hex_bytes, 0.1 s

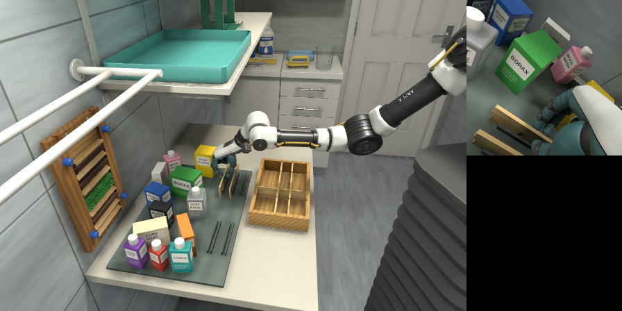R -45 640 889, -4 100 1, -98 -4 19, 11, tips 15 34 124, 24 59 125, 6 60 125, -10 40 65, -21 39 60. Base. Camera 696, -1 54 84, 100 2 0

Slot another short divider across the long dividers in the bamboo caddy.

80380180D800800800FA68008118087F47E58028007E4802800800800800800800800800800
